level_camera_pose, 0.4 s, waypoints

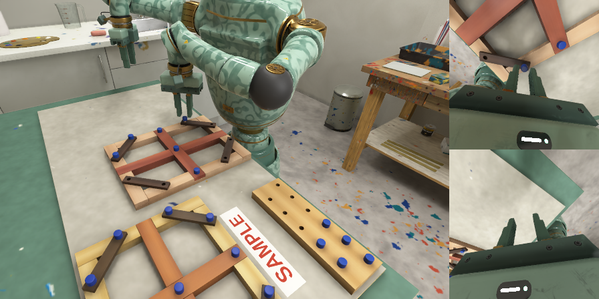R -339 314 940, -1 100 0, 18 0 98, 36. L -118 385 703, -1 100 0, -99 -1 17, 21. Base. Camera 454, 1 60 80, 100 -1 0
R415578485499600500518500598036 L471596426499600500401499517021 B500500500

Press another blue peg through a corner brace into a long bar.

R415579485499600500518500598036 L470596426500600500401500517000
